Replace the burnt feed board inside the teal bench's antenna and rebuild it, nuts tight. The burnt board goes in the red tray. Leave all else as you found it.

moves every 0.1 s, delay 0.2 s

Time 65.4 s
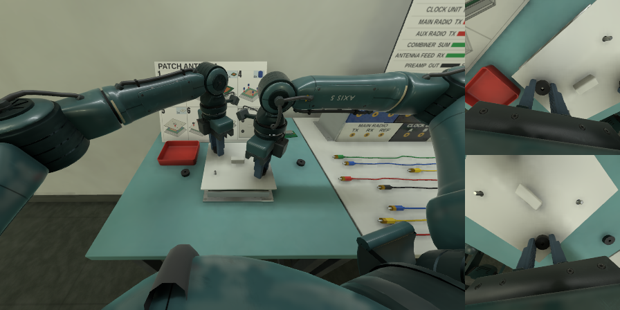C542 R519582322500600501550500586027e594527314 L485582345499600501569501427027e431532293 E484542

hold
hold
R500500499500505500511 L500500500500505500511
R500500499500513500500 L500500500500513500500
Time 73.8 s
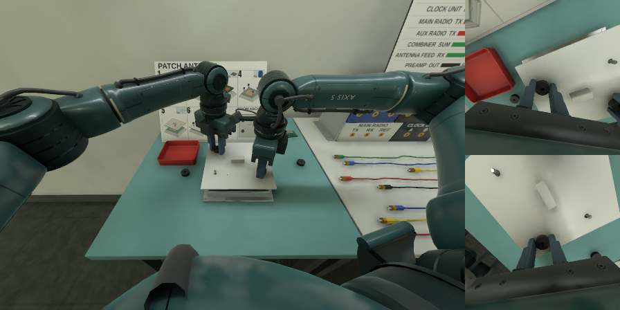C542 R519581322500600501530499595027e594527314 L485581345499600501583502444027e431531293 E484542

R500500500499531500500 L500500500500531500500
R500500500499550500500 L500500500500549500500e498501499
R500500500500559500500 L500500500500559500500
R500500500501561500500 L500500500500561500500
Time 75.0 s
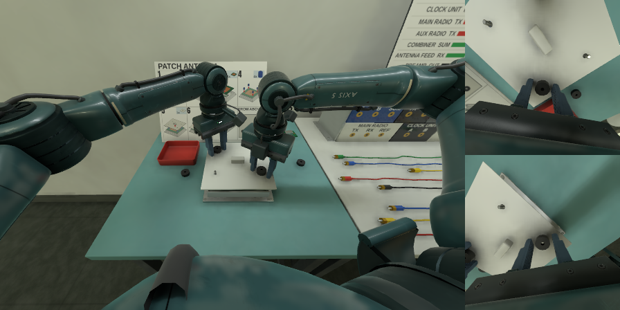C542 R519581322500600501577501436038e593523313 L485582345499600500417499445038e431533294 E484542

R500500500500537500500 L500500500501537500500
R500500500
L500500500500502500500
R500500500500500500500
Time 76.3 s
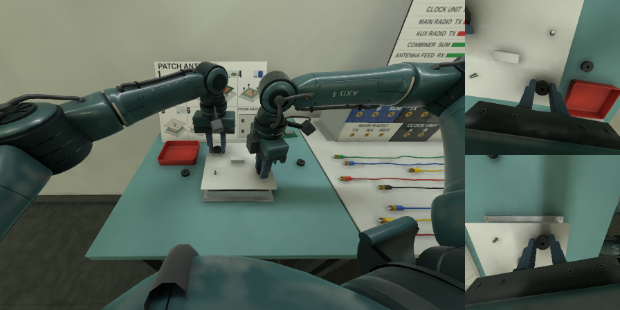C542 R519581322500600500532500405026e593522313 L485582345499600500400499496027e432533294 E484542

R500500500500439500500 L500500500500439500500
R500500500500439500500 L500500500500439500500
R500500500500439500500e501504501 L500500500500439500500e501498500
R500500500500439500500 L500500500500439500500
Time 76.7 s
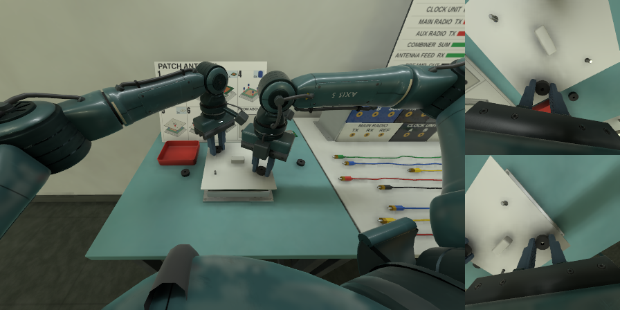C542 R519581322500600501593500462026e593524313 L485582345499600501438500422027e431533294 E484542

R500500500499438500500 L500500500500439500500
R500500500499438500500e500504501 L500500500500439500500e499498499
R500500500500439500500 L500500500500439500500
R500500500500443501500 L500500500500443500500e501496500
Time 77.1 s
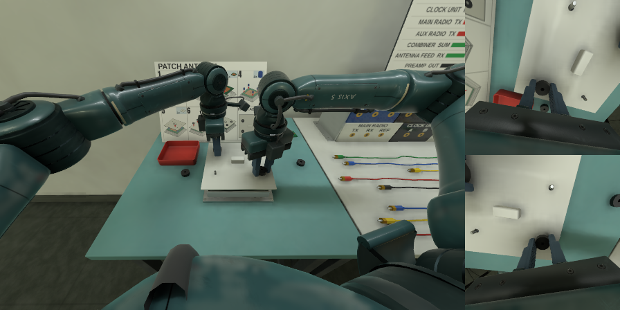C542 R519581322500600501588500548026e593526314 L485582345499600501521501402027e431533293 E484542

R500500500500463500500 L500500500500463500500
L500500499500485500500
hold
R500500500500500500500
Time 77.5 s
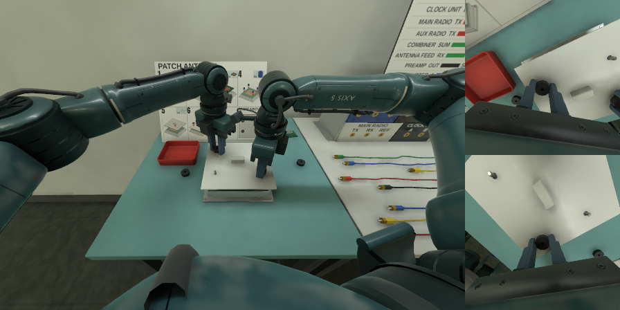C542 R519581322500600500532500595025e594527314 L485581345499600501582501442027e432531293 E484542

hold
hold
R500500500500505500513 L500500499500505500511
R500500500500513500500 L500500499500513500500
R500500500500532500500 L500500500500532500500
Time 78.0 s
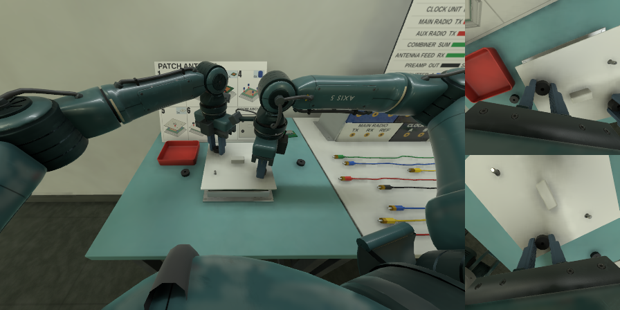C542 R519581322500600501530500595027e594527314 L485581345499600501583501444027e431531293 E484542

R500500500500550500500e499494499 L500500501500550500500
R500500500500559500500 L500500500500560500500
R500499500500560500500 L500500499500561500500e500499500
R500500500500561500500 L500500500500561500500
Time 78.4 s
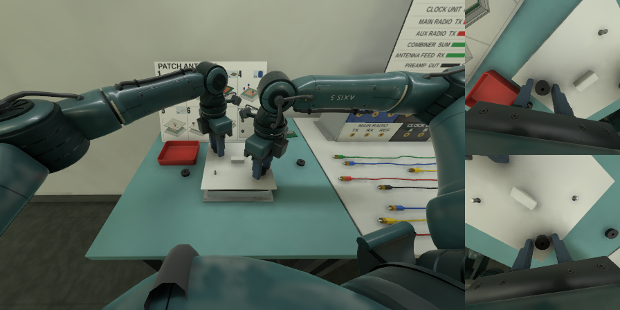C542 R519581322500600500574500567038e594527314 L485582345499600501543501410038e431532293 E484542

R500500500500561500500e499495499 L500500501500561500500
R500500500500561500500 L500500500500561500500
R500500500500561500500e500493498 L500500500501561500500
R500500500500561500500 L500500500500561500500
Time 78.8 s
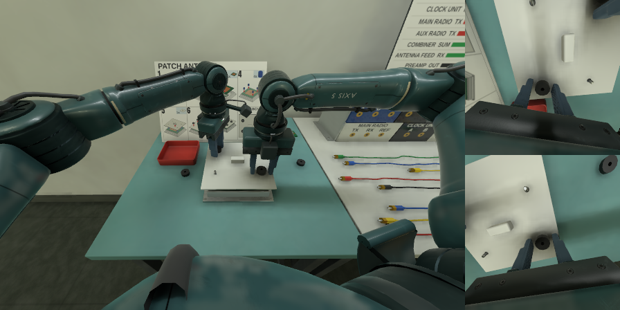C542 R519581322500600500599500486038e594525313 L485581345499600500458500409038e431533293 E484542

R500500500500561500500 L500500500500561500500e499499499
R500500500500561499500 L500500500500561500500
R500500499500557499500 L499500500500557500500
R500500500500537500500 L500500500500537500500
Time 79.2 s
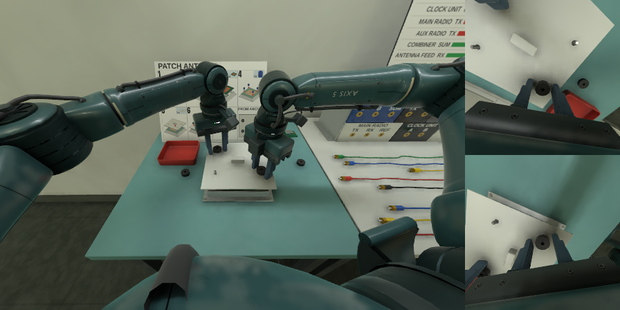C542 R519581322500600500552500414038e593523313 L485582345499600500403499475038e432533294 E484542

R500500500
hold
L500500500500500500500
hold
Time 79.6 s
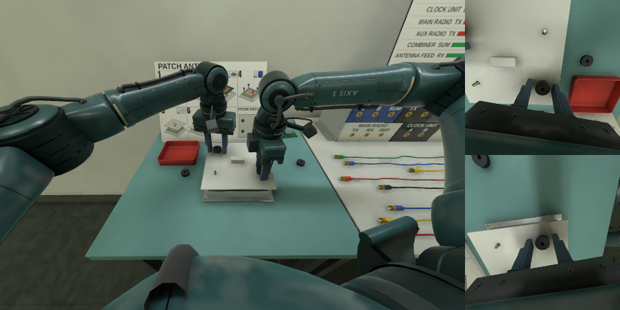C542 R519581322500600500511500401038e593522313 L485581345499600500402499518038e432534294 E484542

hold
R500500500500495500482e499496499 L500500500500495500483
R500500500500487500500 L500500500500487500500
R500500500500469500500 L500500500500468500500e500498500
R500500500500451500500 L500500500500450500500
R500500500500441500500 L500500500500441500500e500496500
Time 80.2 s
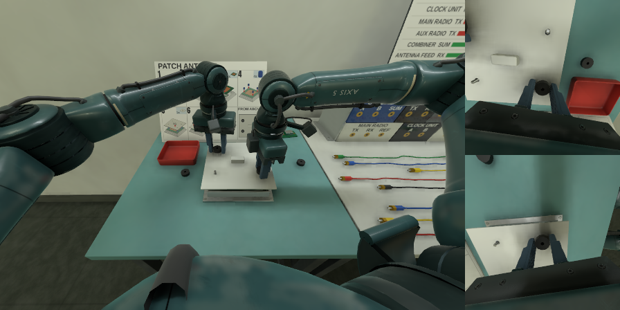C542 R519581322500600500519500402027e593521312 L485581345499600500401499510026e432534294 E484542

R500500500500439500500 L500500500500439500500
R500500500500439500500e501504501 L500500500500439500500
R500500500500439500500 L500500500500439500500
R500500500500439500500 L500500500500439500500
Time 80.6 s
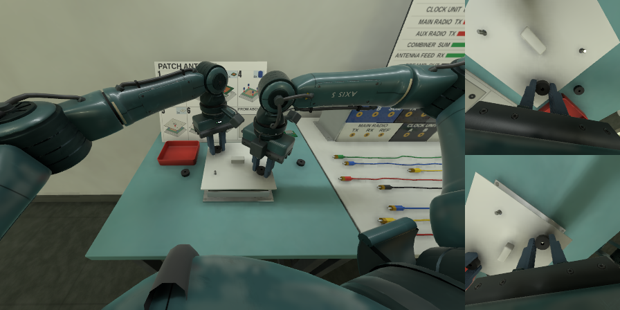C542 R519581322500600500582500443027e593523313 L485581345499600500422500437025e431533293 E484542

R500500500499439500500e501504500 L500500500500439500500e500497501
R500500500499439500500 L500500500500439500500
R500500500500439501500 L500500500500439500500
R500500500500439501500e501504500 L500500500500439500500e500496500
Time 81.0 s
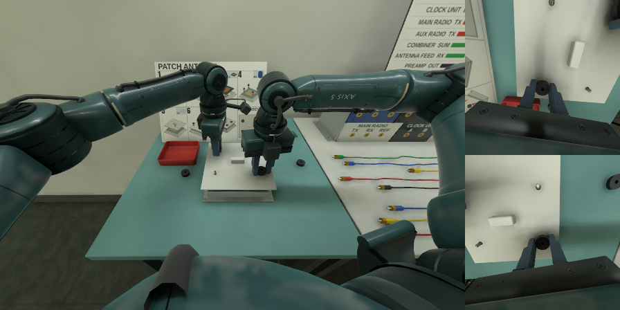C542 R519581322500600501596500527027e593525314 L485582345499600501499501400025e431533293 E484542

R500500500500443500500 L500500500500443500500
R500500500499463500500 L500500500500463500500
R500500500499485500500 L500500500500485500500
hold
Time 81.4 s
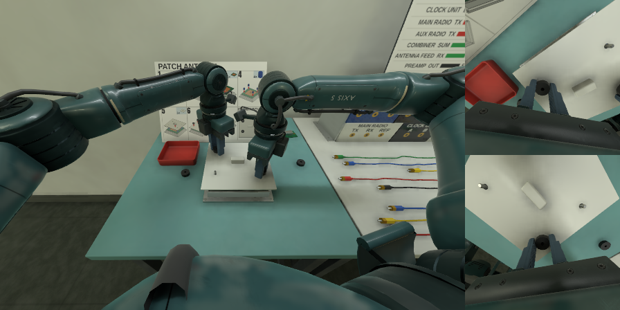C542 R519581322500600501542499591027e594527314 L485582345499600501575501434025e431531293 E484542

R500500500500500500500
R500500500500501500511 L500500500500501500513
R500500500500505500500 L500500500500505500500
R500500500500513500500 L500500500500513500500
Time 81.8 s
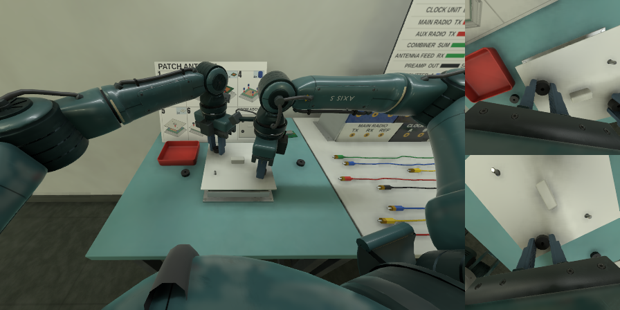C542 R519581322500600500530500595027e594528314 L485582345499600501583501444025e431531293 E484542

R500500500500531500500 L500500500500532500500
R500500500500549500500e500495499 L500500500500550500500e501499500
R500500500500559500500 L500500500500559500500
R500499500500561500500 L500500500500560500500
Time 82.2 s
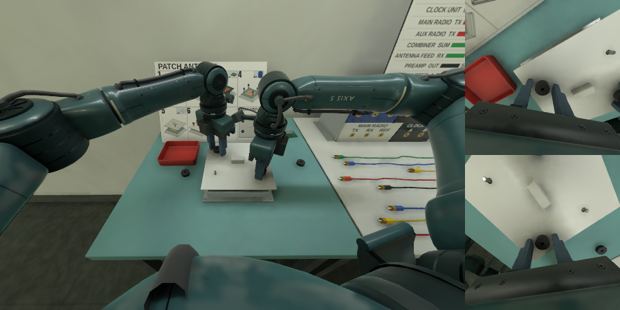C542 R519581322500600501550500587038e594527314 L485582345499600501569501427038e431532293 E484542

R500500500500561500500e499495499 L500500500500561500500
R500500500500561500500 L500500500500561500500
R500500500500561500500 L500500500500561500500e501499500
R500500500500561500500 L500500500500561500500
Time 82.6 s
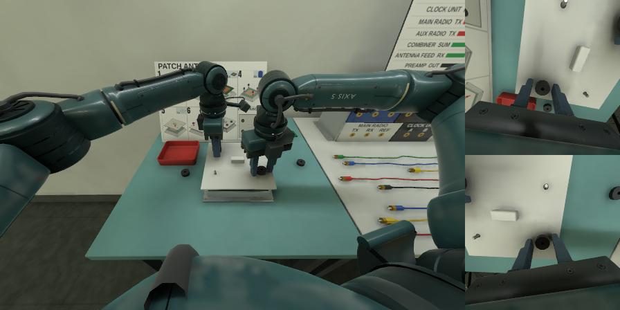C542 R519581322500600500598500519038e593525313 L485581345500600500490500401038e431533293 E484542

R500500500500561500500e500492498 L500500500501561500500
R500500500500561500500 L500501500501561500500
R500500500500561500500 L500500500500561500500
R500500500500557499500 L500500500500557500500e500501500
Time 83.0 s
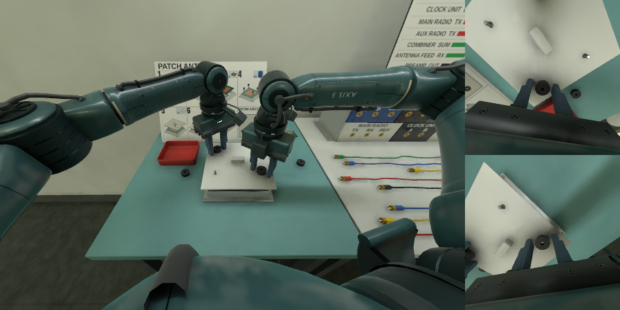C542 R519581322500600500577500436038e593523313 L485581345499600500417499445038e432533293 E484542

R500500500500537499500 L500500500500537500500
hold
L500500500500502500500
R500500500501500500500
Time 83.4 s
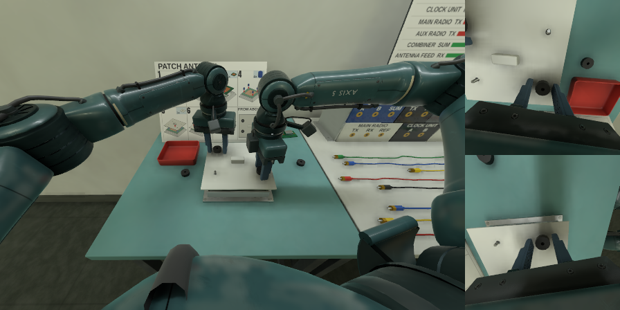C542 R519581322500600500513500401038e593521313 L485582345499600500401499516038e432534294 E484542

hold
hold
R500500500500495500483 L500500500500495500482
R500500500499487500500 L500500500500487500500
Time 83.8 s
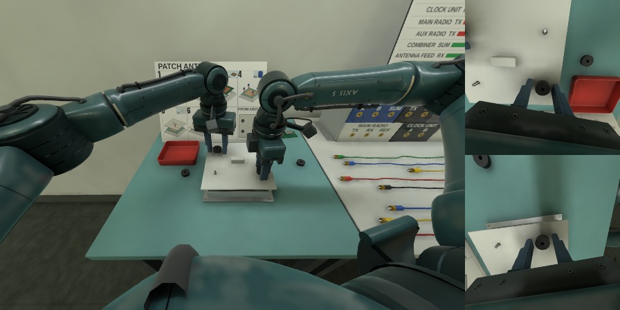C542 R519581322500600501511501401038e593521313 L485582345499600500402499518038e432534294 E484542

R500500500499468500500e501501500 L500500500500469500500
R500500500500451501500 L500500500500451500500e500497500
R500500500500441501500 L500500500500441500500
R500500500500439500500 L500500500500439500500
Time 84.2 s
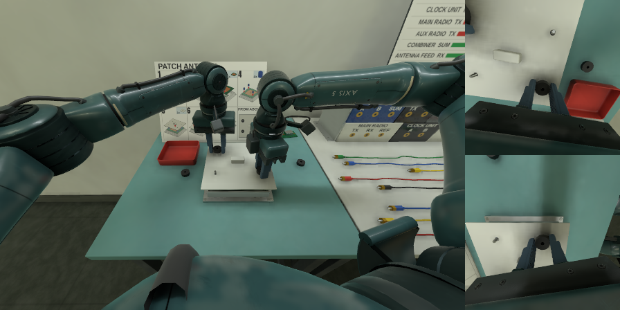C542 R519581322500600500532500405027e593522313 L485582345499600500400499496027e432534294 E484542

R500500500500439500494e500504501 L500500500500439500500e500497499
R500500500500439500500 L500500500500439500500
R500500500500439500500 L500500500500439500500
R500500500499439500500 L500500500500439500500
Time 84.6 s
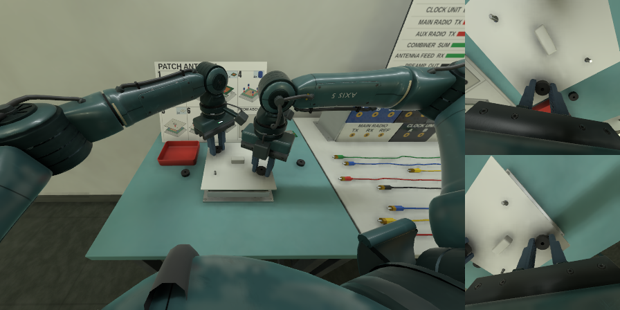C542 R519581322500600501593500463026e594524313 L485582345499600501438500422027e431533293 E484542

R501499500499439500500e500503501 L500499500500439500500e502496500
R500498500500439500500 L500498500500439500500
R500498500500439500500 L500497500500439500500
R500499500500443500500e500502501 L500498500500443499500e501496500
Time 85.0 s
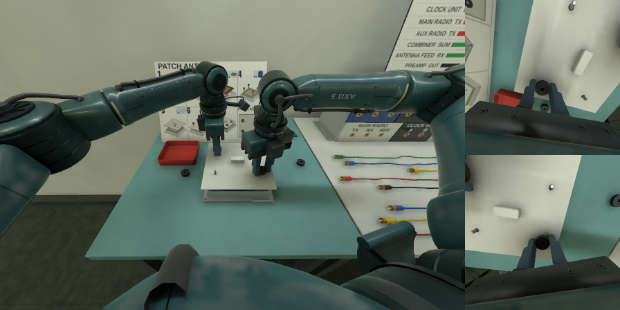C542 R519581322500600500588500548026e594526314 L485581345499600501521501402027e431532293 E484542

R500499500500463500500 L500499500500463500500
L500499500500485500500
hold
R500500500500500500500
